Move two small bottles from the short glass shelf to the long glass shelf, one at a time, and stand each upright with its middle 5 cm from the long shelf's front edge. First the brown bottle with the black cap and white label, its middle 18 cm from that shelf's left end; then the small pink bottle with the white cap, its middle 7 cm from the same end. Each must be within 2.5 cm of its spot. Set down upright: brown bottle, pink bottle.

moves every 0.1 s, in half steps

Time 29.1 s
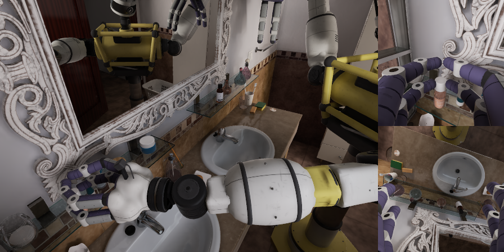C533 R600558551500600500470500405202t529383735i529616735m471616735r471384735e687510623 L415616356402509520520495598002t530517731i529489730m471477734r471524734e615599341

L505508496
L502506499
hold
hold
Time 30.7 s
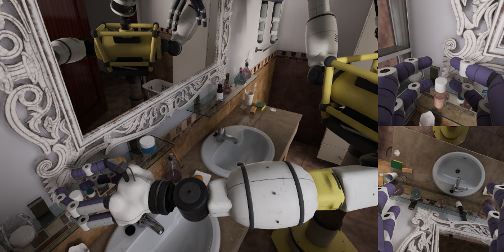C533 R600558551500600500470500405202t529383735i529616735m471616735r471384735e687510623 L416617356403509521521495598039t530533734i529468734m471467735r471533735e616599339

L495506502
L493508503496502500500
L493506503494502501500
L494506501495500502500
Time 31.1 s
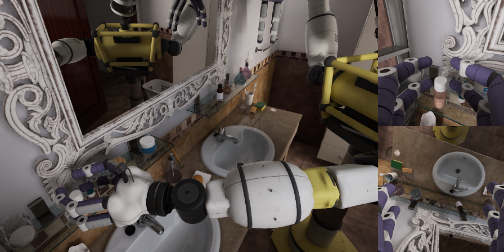C533 R600558551500600500470500405202t529383735i529616735m471616735r471384735e687510623 L415619356403509522522497598039t530533734i529468734m471467735r471533735e614601343

L494506501496500502500
hold
L498500501
hold
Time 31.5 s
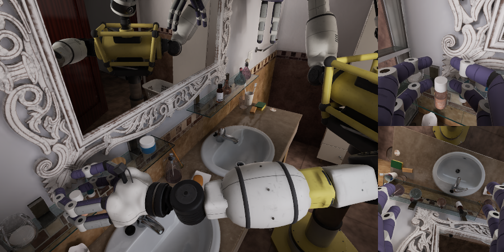C533 R600558552500600500470500405202t529383735i529616735m471616735r471384735e687510623 L414620357403509522522500598039t530533734i529468734m471467735r471533735e613603345

hold
hold
hold
L500502500
hold
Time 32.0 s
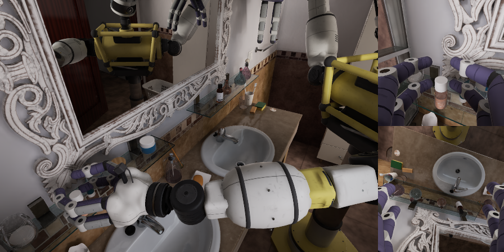C533 R600558551500600500470500405202t529383735i529616735m471616735r471384735e687510623 L414620356403509522522500598039t530533734i529468734m471467735r471533735e613603344

hold
hold
Lt500489500i500511500m500512500r500488500
hold
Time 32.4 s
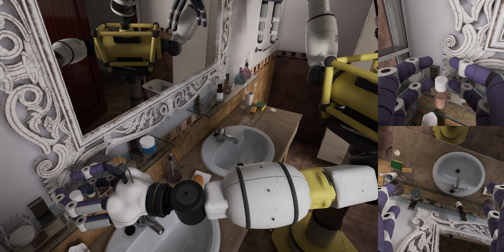C533 R600558551500600500470500405202t529383735i529616735m471616735r471384735e687510623 L414620356403509522522500598029t530527734i529472735m471472735r471528735e613603344

Lt500499500i500502500m500502499r500498499
Lt500499499i500504498m500506497r500494497
Lt500495497i500509495m500513494r500487494
Lt500488495i500518493m500520492r500479492
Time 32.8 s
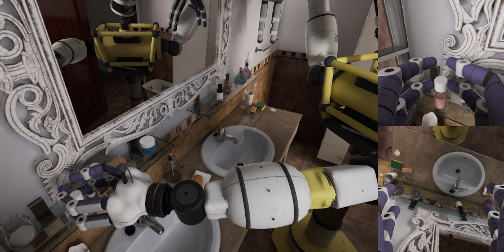C533 R600558551500600500470500405202t529383735i529616735m471616735r471384735e687510623 L414620356403509522522500598020t530523733i529478733m471474734r471526734e613603344

Lt500490496m500520493
hold
hold
Li500501500
